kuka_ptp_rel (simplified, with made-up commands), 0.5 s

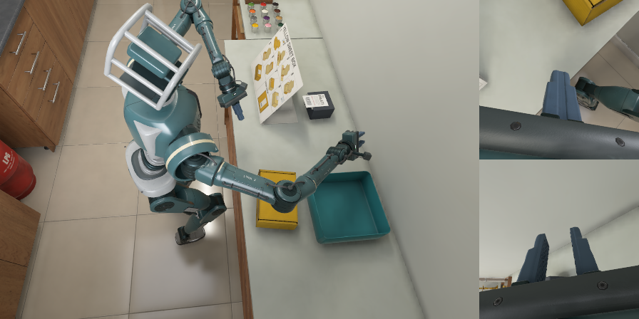R joints 86 51 -98 69 56 -8 90, 739 -340 179, 93 22 -31, -11 -64 -76, 28. L joints 113 32 -105 132 84 -41 29, 326 -39 188, 15 -60 -78, -97 -22 -2, 0. Torso joints 347. Base. Camera -69 -674 1142, 27 41 -87, 89 -46 6

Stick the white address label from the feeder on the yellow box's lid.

R: PTP_REL {A1 1.89, A2 -7.98, A3 -12.01, A4 2.92, A5 -4.71, A6 25.90, A7 27.66}
L: PTP_REL {A1 0.18, A2 0.03, A3 0.11, A4 -0.10, A5 0.47, A6 -0.04, A7 -0.27}
SET_torso({t1 -1.5})
